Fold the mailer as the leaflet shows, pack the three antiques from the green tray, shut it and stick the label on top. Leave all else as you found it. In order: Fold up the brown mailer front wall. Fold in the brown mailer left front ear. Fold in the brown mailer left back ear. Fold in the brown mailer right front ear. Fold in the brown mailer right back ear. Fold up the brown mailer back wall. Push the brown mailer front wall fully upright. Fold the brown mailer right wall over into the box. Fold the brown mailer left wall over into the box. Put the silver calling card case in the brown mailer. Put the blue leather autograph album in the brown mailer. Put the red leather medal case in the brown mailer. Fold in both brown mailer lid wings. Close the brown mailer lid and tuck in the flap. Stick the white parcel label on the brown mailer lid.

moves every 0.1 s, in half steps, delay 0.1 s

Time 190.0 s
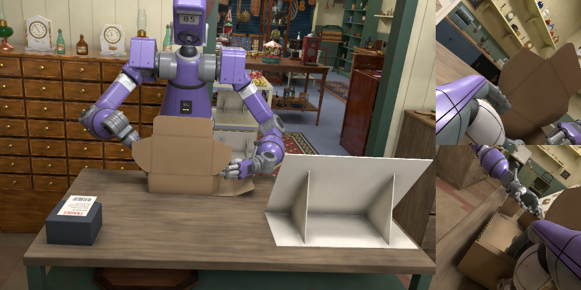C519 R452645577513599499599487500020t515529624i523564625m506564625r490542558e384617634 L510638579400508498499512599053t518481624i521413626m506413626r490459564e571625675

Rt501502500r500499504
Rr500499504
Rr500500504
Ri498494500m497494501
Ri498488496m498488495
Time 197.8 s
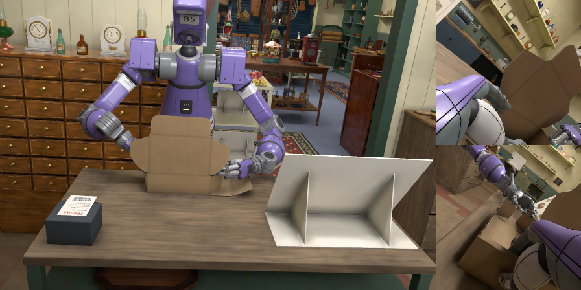C519 R448645577519598498598481499007t516537623i524560625m507560625r489543554e381617637 L510638579400508498499513599053t518480624i521413626m506412626r490459564e571625675

Rt500498500i500503500m500503500r501500500
R500522502t500492501i500507500m500506500r500499502
R500520502t499491502i500507500r500497508
R500516502m500504501
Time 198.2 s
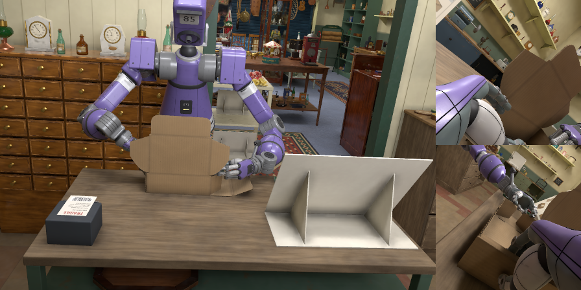C519 R449645577519598498598481500017t516533623i524565625m507565625r490543554e381617637 L510638579400508498499513599053t518480624i521413626m506412626r490459564e571625675

R500508502t499495501r500498513
R502502502r500500511
R502498502
Rt500499500r500502507
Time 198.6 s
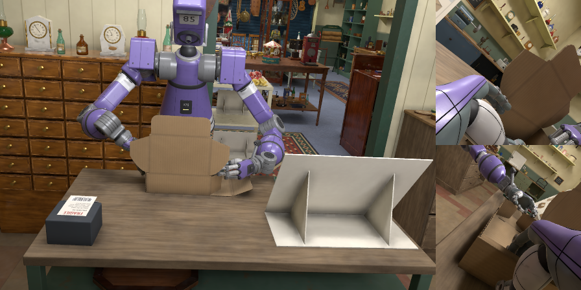C519 R448645577519598499598481499027t515526624i524568625m507569626r490539567e381617637 L510638579400508498499512599053t518480624i521413626m506412626r490459564e571625675

hold
Rr500501504
Rm499499499r500501504
Rr499501502
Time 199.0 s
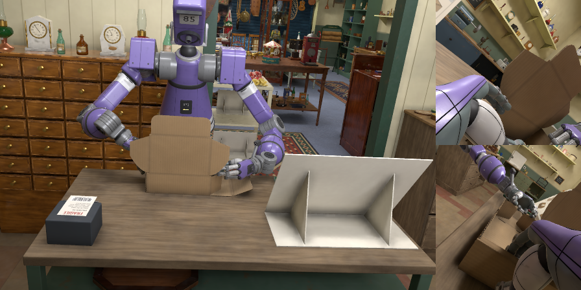C519 R448644578519598500598481499028t515526624i524569625m507569626r490540570e381617637 L510638579400508498499512599053t518481624i521413626m506412626r490459564e571625675

hold
Rr499502500 Lt499506500m497499499
Rm500498499r500501500 Lt499511500
Lt498515499m496499498
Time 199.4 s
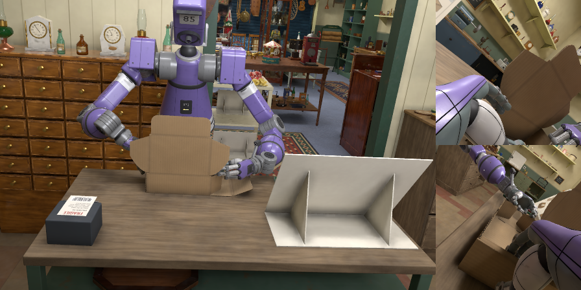C519 R448644578519598500598481499028t515526624i524569625m506569625r489541570e381617637 L510638579400508498499512599056t519484624i521413626m506411625r490459564e571625675

Rr501500499 Lt497514499
Lt495511499
Rm501498500r500500499 Lt494505500m497502501
Rr500499498
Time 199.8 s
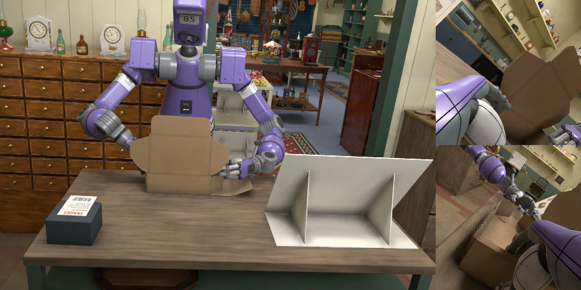C519 R448644578518598500598482499028t515526624i524568625m506568625r490541568e381617637 L510637579400508498499512599067t521494624i521413626m505410624r490459564e571625675

hold
Rr500499498
Rr500499498
hold
Rr500499499
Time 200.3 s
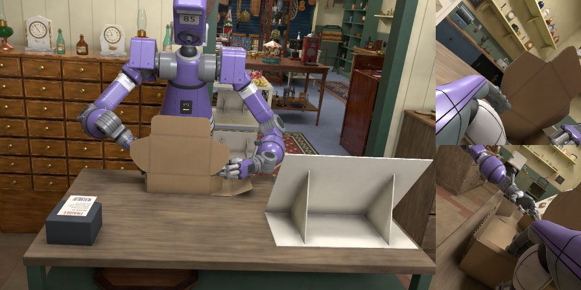C519 R448644578518598501598482499027t515526624i524568625m507568625r490540565e381617636 L510637579400508498499512599066t521493624i521413626m505411625r490459564e571625675

hold
Rm499499500 Lt495494500m499501500
Rr500500501 Lt494490501m498501501
Lt493487500m497502501
Lt492489500
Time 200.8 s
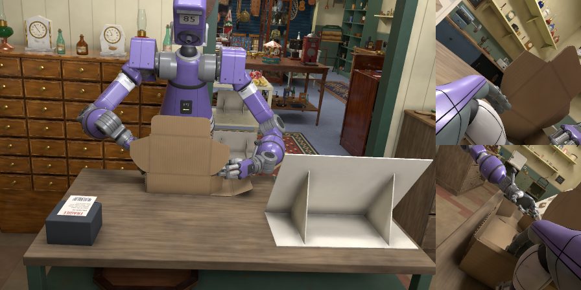C519 R448644578518598501598482499028t515526624i524568625m506568625r490540565e381617636 L510638579400508498499512599059t519486625i521413626m506411625r490459564e571625675

R500502498 Lt493496499m497503500
Lt493504499
hold
hold
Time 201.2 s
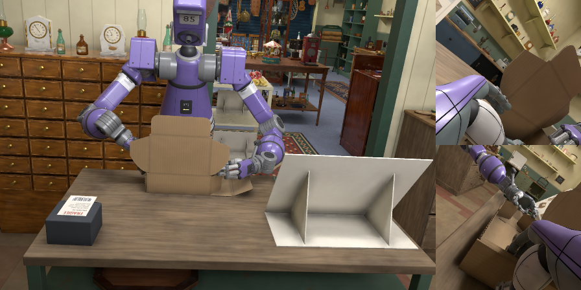C519 R448644578518598501598482499028t515526624i524568625m506568625r490540566e381617636 L510638579400508498499512599053t516481624i521413626m505412626r490459564e571625675

Rr500501501 Lt495507500m498499499
Lt494513500m497499499
Lt493517500
Rm501499499 Lt492518499m496500499
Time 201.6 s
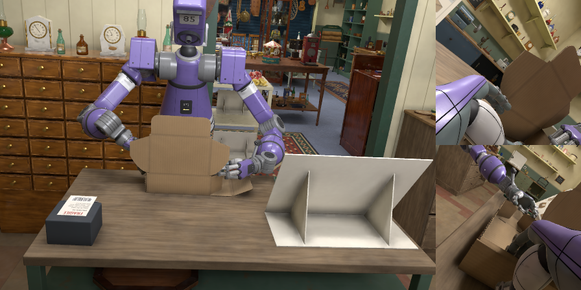C519 R448644578518598501598482499028t515526624i524568625m506568625r490540566e381617636 L510637579400508498499512599057t516485624i521413626m505411625r490459564e571625675

Rr500500501 Lt491515499
Lt490509499m497501500
Rm500499500
hold
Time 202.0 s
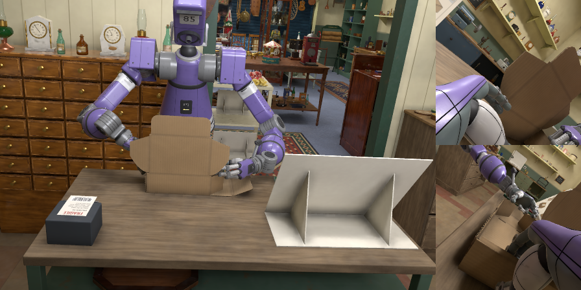C519 R448644578518598500598482499028t515526624i524568625m507569625r490540566e381617636 L510637579400508498499512599067t518494625i521413626m504411624r490459564e571625675

hold
R502502498500500494500t500503500i500497500m499500500 Lm500501501
R502502498501500486500t500504500i500495500 Lm500502502
R502504498501500484500t500504500i499500500r500500499 L498514502
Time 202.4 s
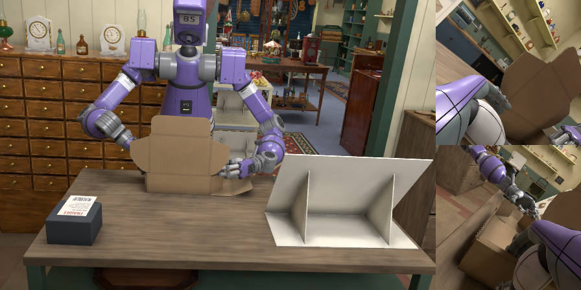C519 R449644577521598500598479499026t515527624i524568625m506569625r490540566e381618637 L510637579400508498499511599067t518494625i521413626m505411625r490459564e571625675

R502504500501500484500t500504500i500501500r500500499 L496514500m498503501
R502504500501500490500t500503500 Lm497502500
R500506500500500494500t500503500r500500501 Lm496501498
Rt500501500r500500501
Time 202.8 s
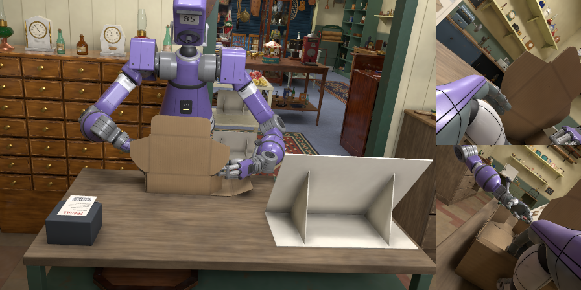C519 R449644577530595500595470499023t515531624i524568626m506569625r490540565e382619639 L510637578400508498499511599066t518494625i521413626m505414627r490459564e571625674

R498508500502500498500t501509497i499494498m500495498r500500499
Rt502520493i498488497m500489497r500500497
Rt503528488i498483495m500485494
Ri499487496r500500497
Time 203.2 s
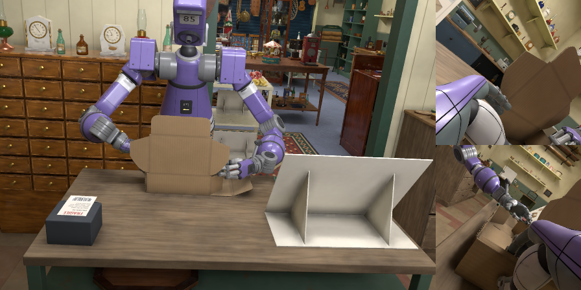C519 R449645577532595500595468499013t515535623i523562624m506563624r490541564e381619640 L510637578400508498499512599066t518494625i521413626m504413625r490459564e571625674

Rt503525488i499492497m500493497r500500497
Rt503525489r500500497
Ri499493498r500500497
R504502500m499494498
Rr500501497
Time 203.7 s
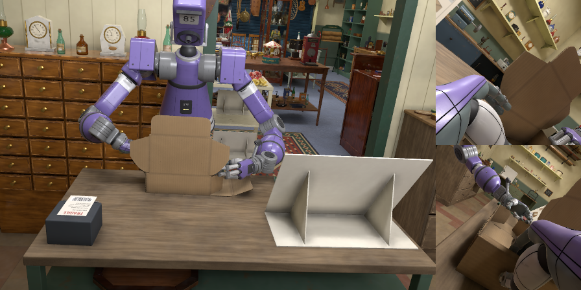C519 R448645577531595500595469499005t515539622i523558624m506560623r490543560e381619640 L510637578400508498499512599066t518494625i521413626m504413625r490459564e571625674

Ri499492497
R504502500502500500500r500501497
R502500500502500502500
hold
Rt503525488i499490497m500491497r500500498
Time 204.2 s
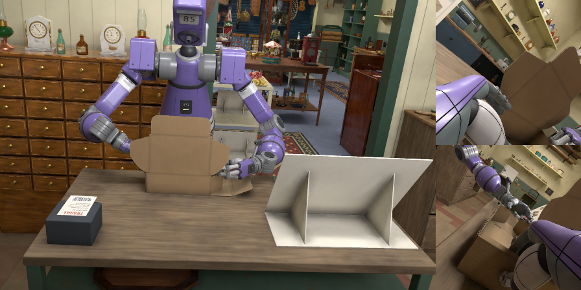C519 R448645578530595500595470499005t515539622i523558624m506560623r490544558e381619639 L510637578400508498499512599066t518495625i521413626m504413625r490459564e571625674

R502502500500502500500
hold
hold
R500506500502500502500t502524490i498491497m500492497r500499499
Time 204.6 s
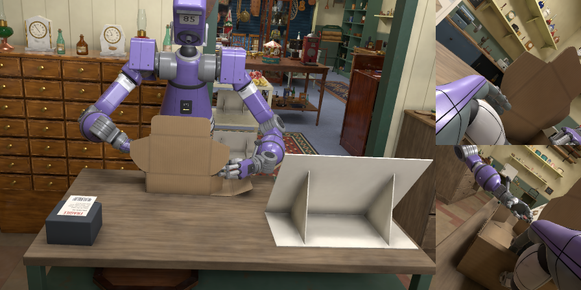C519 R448645577530595500595470499004t515539623i524558624m506559623r490544557e381619640 L510637578400508498499512599066t518495625i521413626m504413625r490459564e571625674

R500510500502500504500t502521492i498493498m500494498
R500514502502500508500t501519493i499494498m500495498
R500516502502500508500t501517493
R500520502502500508500t501516494i499494498m499495499
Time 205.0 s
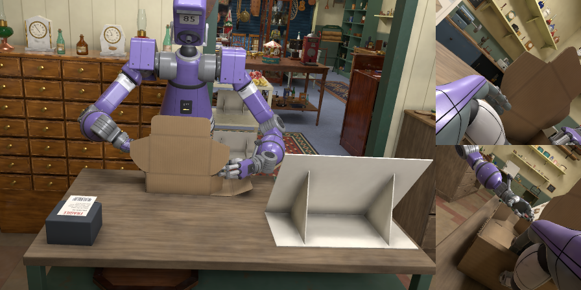C519 R448645577526597499597474499005t515540623i524559625m507560624r490544557e381618639 L510637579400508498499512599066t518494625i521413626m504413625r490459564e571625674

R500522502502500508500t501515494m499495499
R500524502504500508500t500514494i499494498
R500526502504500508500t501513495m500495498
R502526502504500508500
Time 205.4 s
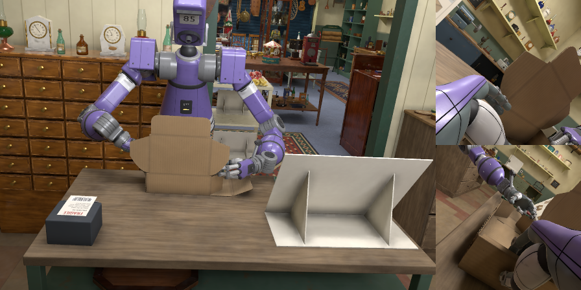C519 R448645577522598499598478499005t516540623i524559625m506560625r490544557e381618638 L510637579400508498499512599066t518494625i521413626m504413625r490459564e571625674

R502528502 L498514502
R500530502506500506500
hold
Rt501512496i499494498
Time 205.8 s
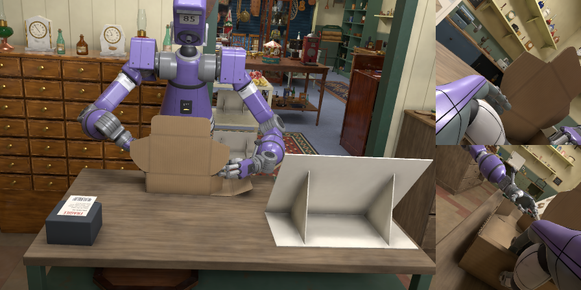C519 R448645577519598498598481499005t516540623i524559625m506560624r490544556e381617637 L510637579400508498499512599066t518494625i521413626m504412625r490459564e571625674

hold
hold
R500528502 L502492500t497499499i503502500m502505501r500501502e514488501
R500526502 L506472500498502496500t497494499
L514466499486508491500t500492499i502503499
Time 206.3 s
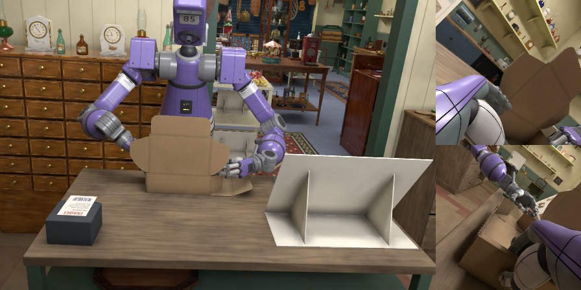C519 R448645577519598498598481499005t516540623i524559625m506560624r490543556e381617637 L511635579400510499500512599063t514493625i523415626m505416625r490460565e574622674

R500524502 L520476497477514487500t501496500i501503500m501504500r500500501
L524486497473518483500t500501500i500499500m501501500
R500522502 L522492497471518482500t501490499i500505500m500507499r500499499
L524494497471518482500t500498500i500502500m500501500r500499500
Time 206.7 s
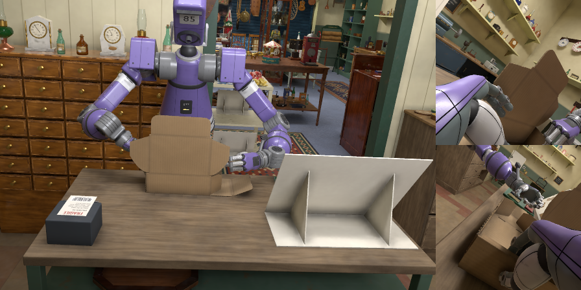C519 R448645577519598499598481499005t516540623i524559625m506560624r490543556e381617637 L515631579403522507514530594055t515488624i524417626m506419626r490460566e575621670

L524496497471518482500t500493500i500504500m500504499
L522496499471518482500t500503500i500501500m500498500r500500501
L522496499471518482500
L522496499473518483500t500503500
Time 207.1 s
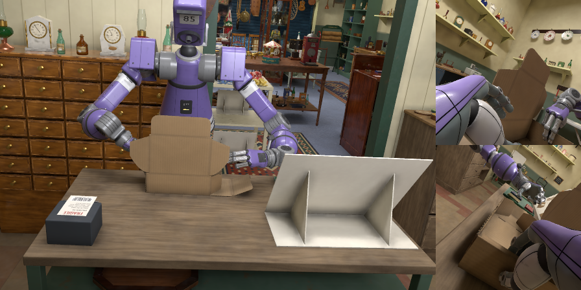C519 R448645577519598499598481499005t516540623i524559625m506560624r490543556e381617637 L520630580408536514530547583050t515485624i523420625m506421625r490459566e575619665

L522498499473518481500i500499500e510482470
L522500499473518481500e509482472
L522500499473518483500e505484474
L522502499471518482500
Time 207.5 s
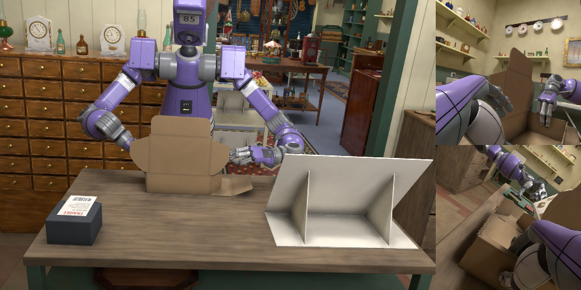C519 R448645577519598499598481499005t516540623i524559625m506560624r490543556e381617637 L525630580416551516548557567052t515487624i524420625m506420625r490459566e576616659

L522502499471518482500
L522504501473518483500
L522504501473518483500
L524506501471518482500
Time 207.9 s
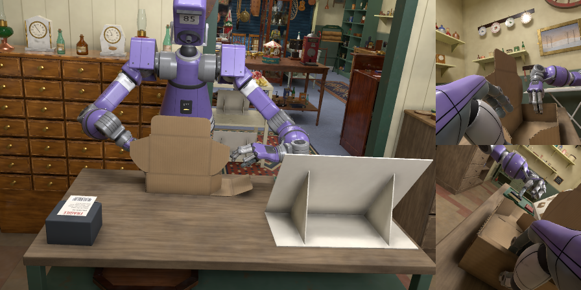C519 R448645577519598499598481499005t516540623i524559625m506560624r490543556e381617637 L531631581425565514563562546052t515487624i524419625m506420625r490459566e577613654

L522508501473518483500
L522508501473518481500
L522508501471518480500
L522510501473518483500
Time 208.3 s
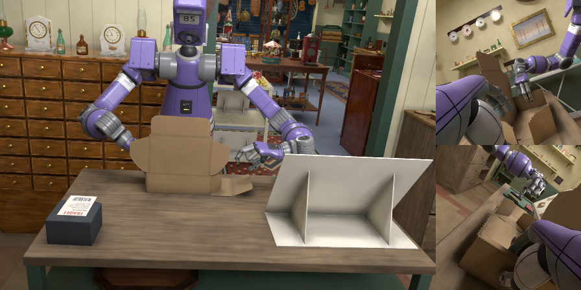C519 R448645577519598499598481499005t516540623i524559625m506560624r490543556e381617637 L536633581437577508576560524052t515487624i524419625m506420625r490459566e578611651

L520514501473518483500
L514526501477516483500
L506542500481512485500
L496554500489506489500
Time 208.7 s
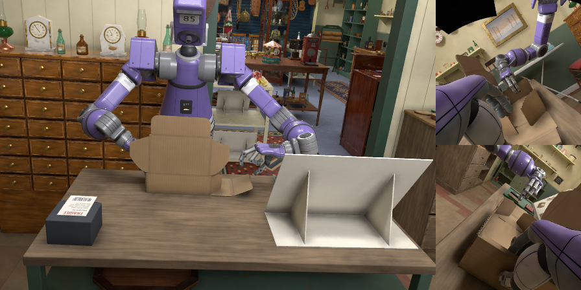C519 R448645577519598499598481499005t516540623i524559625m506560624r490543556e381617637 L539639582447585500585553504052t515487624i524419625m506420625r490459566e578610650

L488558499498502492500
L490540497
L496516498500500498500
hold
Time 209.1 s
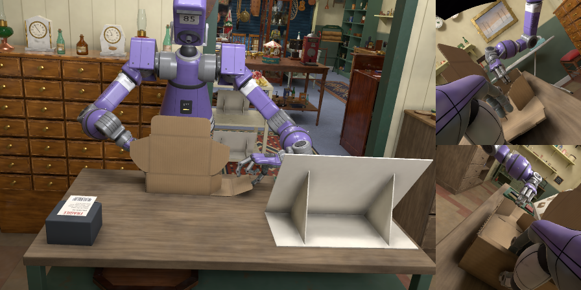C519 R448645577519598499598481499005t516540623i524559625m506560624r490543556e381617637 L538647582450587499586550502052t515487624i524419625m506420625r490459566e575612650

L500500498
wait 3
L500500496
hold
hold
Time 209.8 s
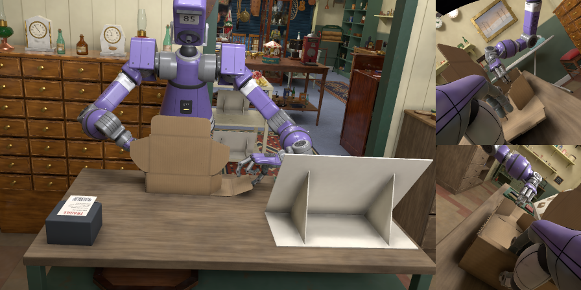C519 R448645577519598499598481499005t516540623i524559625m506560624r490543556e381617637 L538647581450587499587550502052t515487624i524419625m506420625r490459566e575612650

hold
L506472498502496500500e516486507
L510446499504490500500e527478517
L502456498510478501500
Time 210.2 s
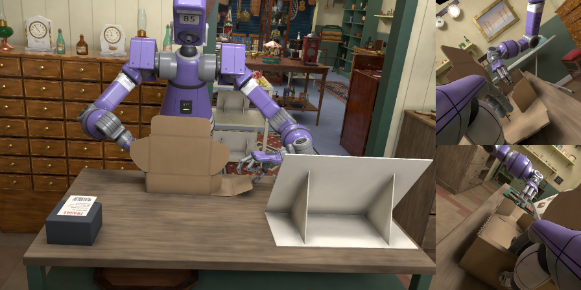C519 R448645577519598499598481499005t516540623i524559625m506560624r490543556e381617637 L539641581450587498587550506052t515487624i524419625m506420625r490459566e578610652

L490482497514470503500
L486500497516466503500
L484504497516464501500
L484504497516466501500
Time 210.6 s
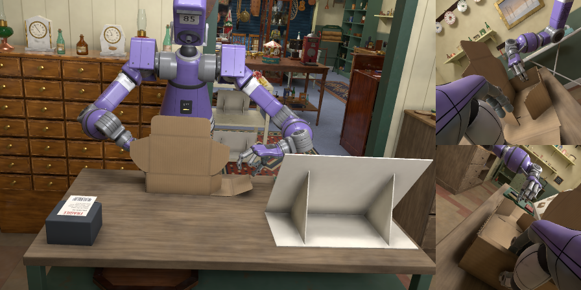C519 R448645577519598499598481499005t516540623i524559625m506560624r490543556e381617637 L536639581450587496582548532052t515487624i524419625m506420625r490459566e582610660

L484504495516466501500
L484506495514466501500
L482506497514464501500
L484504497516464501500
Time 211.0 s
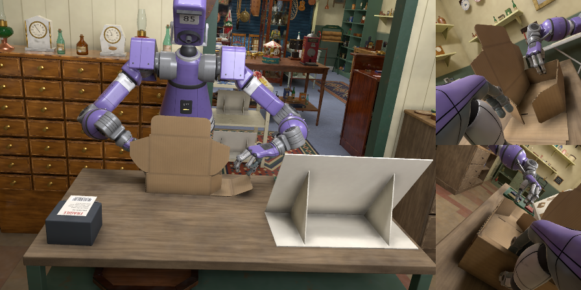C519 R448645577519598499598481499005t516540623i524559625m506560624r490543556e381617637 L533640581452587493570543557052t515487624i524419625m506420625r490459566e584609667

L484504497516466503500e519480525
L484506497516466503500e519476521
L484506497516464501500
L482506495516464499500
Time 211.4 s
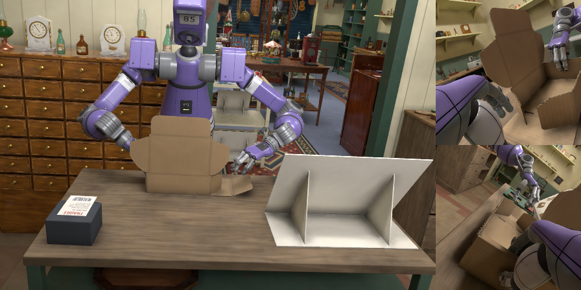C519 R448645577519598499598481499005t516540623i524559625m506560624r490543556e381617637 L530640580453588491551536578052t515487624i524419625m506420625r490459566e588604672

L482506497516466501500
L482504497516466501500
L484504497516466501500
L482504495516466501500
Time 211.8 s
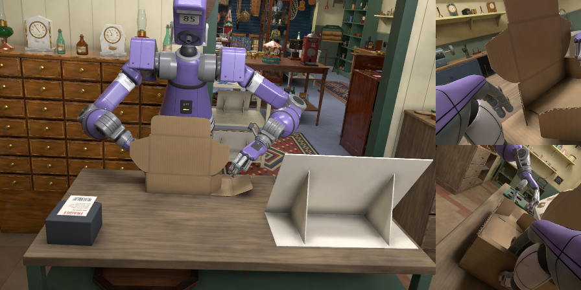C519 R448645577519598499598481499005t516540623i524559625m506560624r490543556e381617637 L526641580455589490530526592052t515487624i524419625m506420625r490459566e590601672

L482504495516464501500
L484504495516464501500e470552502
L484506495516464501500e464554500
L480506495516464501500
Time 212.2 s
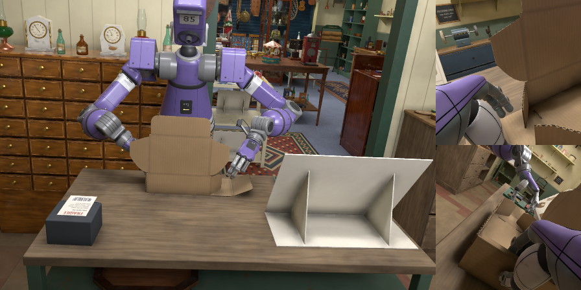C519 R448645577519598499598481499005t516540623i524559625m506560624r490543556e381617637 L522642579457590489505514599052t515487624i523419625m506420625r490459566e584610672

L474506495514466501500
L450510495510476501500
L430512494506488498500
L430508492
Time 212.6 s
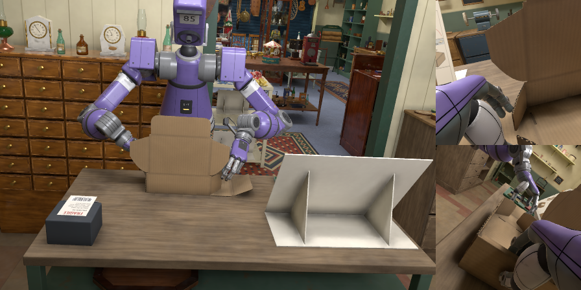C519 R448645577519598499598481499005t516540623i524559625m506560624r490543556e381617637 L513644579459590488486507599052t515487624i523419625m506420625r490459566e573621667

L440502491
L448502491
L454502492
L468500494
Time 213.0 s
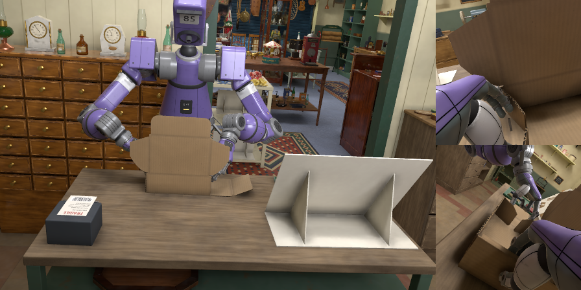C519 R448645577519598499598481499005t516540623i524559625m506560624r490543556e381617637 L501644577459591488486506599052t514486624i523419625m506420625r490459566e564627661

Li501500500
L498502498t501501500
Li501500500
hold
Lt501501500
hold
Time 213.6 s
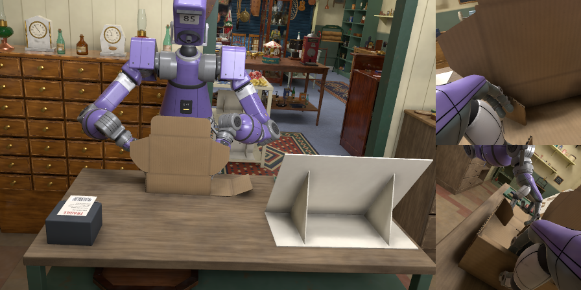C519 R448645577519598499598481499005t516540623i524559625m506560624r490543556e381617637 L500644577459591488487507599051t515486624i524420625m506420625r490459566e563628661

L498502504
L498502508t501501500
L498502506
L506500502
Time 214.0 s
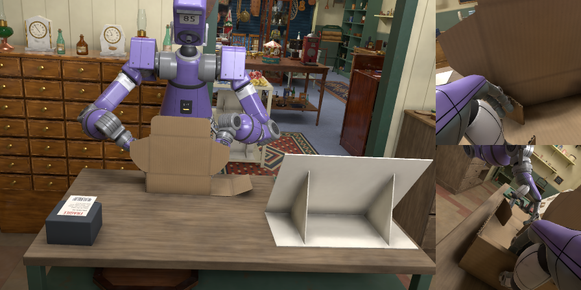C519 R448645577519598499598481499005t516540623i524559625m506560624r490543556e381617637 L500644578459591488487507599051t515486624i524420625m506420625r490459566e563628662

L540500500
L576498500498502500500
R500522502504500502500 L584496498496512500500
L570496500492520500500
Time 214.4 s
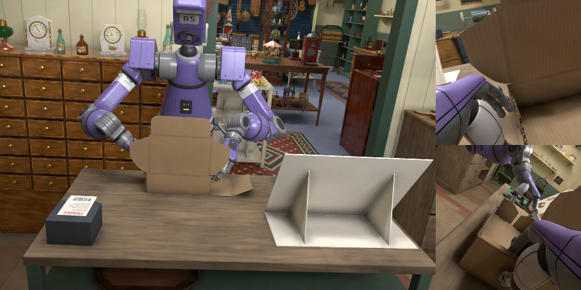C519 R448645577519598499598481499005t516540623i524559625m506560624r490543556e381617637 L512644579459590489490508599052t516487624i524420625m506420625r490459566e574621667

L546494500488528501500
L530496500486532501500t499500500
L522498499484534499500
L522498501484534499500
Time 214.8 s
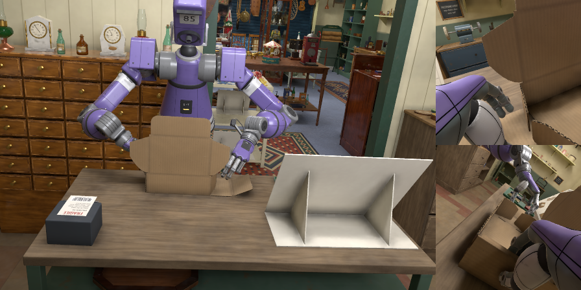C519 R448645577519598499598481499005t516540623i524559625m506560624r490543556e381617637 L520642579456589489513518597052t515487624i524420625m506420625r490459566e584610671

L522498501484534499500
L522498499484534499500
L520496499486534499500
L522496499486534499500
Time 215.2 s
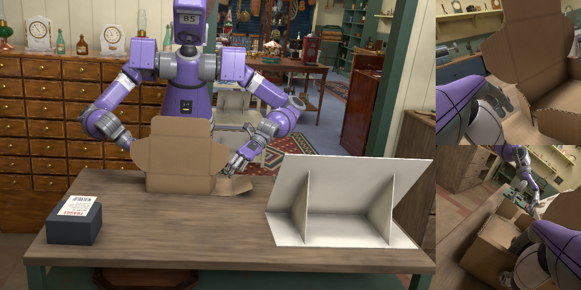C519 R448645577519598499598481499005t516540623i524559625m506560624r490543556e381617637 L524641580455589490537529588052t515487624i524420625m506420625r490459566e590600670

L522498499484534499500
L520498499484536501500
L518496501486536501500
L518496501484536499500
